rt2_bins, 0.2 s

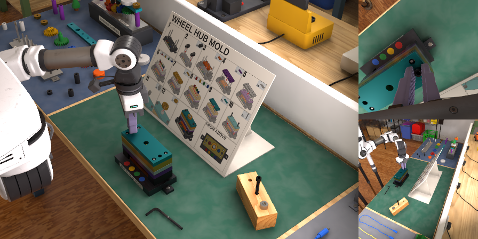R 579 136 994, 0 -1 -100, 38 93 -1, 12. Base. Camera 55 -748 1861, 47 61 -64, 79 -61 0

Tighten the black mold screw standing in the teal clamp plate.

0 128 128 129 129 127 160 192 128 128 128
